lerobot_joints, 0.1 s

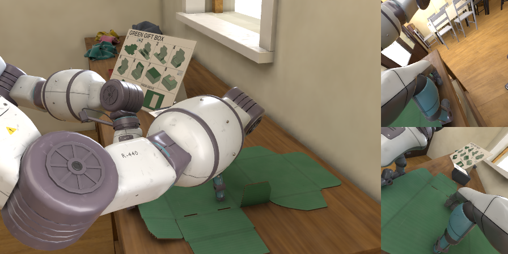R joints 65 25 -58 75 81 -65 -57, 724 -5 21, 2 1 -100, 1 100 1, 107, tips 20 -6 153, 30 122 154, 5 122 153. L joints 42 32 -48 107 63 -70 -44, 514 2 1, 2 0 -100, 2 100 0, 29, tips 24 -24 133, 24 -92 135, 8 -55 93. Torso joints 514. Base. Camera 407 -845 535, 28 88 -38, 95 -30 -1
{"right_j1.pos": 65.1, "right_j2.pos": 24.6, "right_j3.pos": -58.2, "right_j4.pos": 74.9, "right_j5.pos": 80.5, "right_j6.pos": -65.3, "right_j7.pos": -56.8, "right_grip.pos": 90, "right_thumb_x.pos": 19.5, "right_thumb_y.pos": -5.8, "right_thumb_z.pos": 153.3, "right_index_x.pos": 30.2, "right_index_y.pos": 121.9, "right_index_z.pos": 154.4, "right_middle_x.pos": 4.9, "right_middle_y.pos": 121.8, "right_middle_z.pos": 152.7, "left_j1.pos": 41.5, "left_j2.pos": 31.6, "left_j3.pos": -47.8, "left_j4.pos": 107.0, "left_j5.pos": 62.7, "left_j6.pos": -70.1, "left_j7.pos": -43.9, "left_grip.pos": 24, "left_thumb_x.pos": 23.7, "left_thumb_y.pos": -24.2, "left_thumb_z.pos": 133.0, "left_index_x.pos": 24.5, "left_index_y.pos": -91.8, "left_index_z.pos": 135.3, "left_middle_x.pos": 8.5, "left_middle_y.pos": -54.6, "left_middle_z.pos": 93.1, "t1.pos": 514.1, "forward.pos": 0.0, "left.pos": 0.0, "turn_left.pos": 0.0}

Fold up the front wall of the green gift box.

{"right_j1.pos": 65.4, "right_j2.pos": 23.9, "right_j3.pos": -59.1, "right_j4.pos": 73.5, "right_j5.pos": 79.8, "right_j6.pos": -65.9, "right_j7.pos": -56.8, "right_grip.pos": 90, "right_thumb_x.pos": 21.4, "right_thumb_y.pos": -4.7, "right_thumb_z.pos": 153.6, "right_index_x.pos": 30.3, "right_index_y.pos": 121.9, "right_index_z.pos": 154.4, "right_middle_x.pos": 6.0, "right_middle_y.pos": 121.6, "right_middle_z.pos": 154.4, "left_j1.pos": 42.3, "left_j2.pos": 31.2, "left_j3.pos": -47.7, "left_j4.pos": 105.9, "left_j5.pos": 63.0, "left_j6.pos": -69.9, "left_j7.pos": -44.8, "left_grip.pos": 24, "left_thumb_x.pos": 23.4, "left_thumb_y.pos": -24.6, "left_thumb_z.pos": 132.9, "left_index_x.pos": 24.1, "left_index_y.pos": -92.2, "left_index_z.pos": 135.4, "left_middle_x.pos": 8.0, "left_middle_y.pos": -54.5, "left_middle_z.pos": 92.7, "t1.pos": 513.0, "forward.pos": 0.0, "left.pos": 0.0, "turn_left.pos": 0.0}
